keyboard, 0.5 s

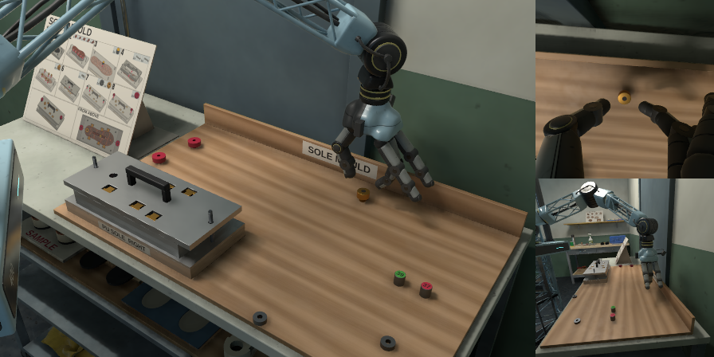R 206 649 1002, 0 100 0, 82 0 -58, 48, tips 0 -37 176, 30 125 157, 0 34 178, -30 123 159. Base. Camera 729, 0 55 84, 100 0 0

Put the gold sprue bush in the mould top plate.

> f18 s1 x11 thumb 0 5 0 middle 0 -5 0
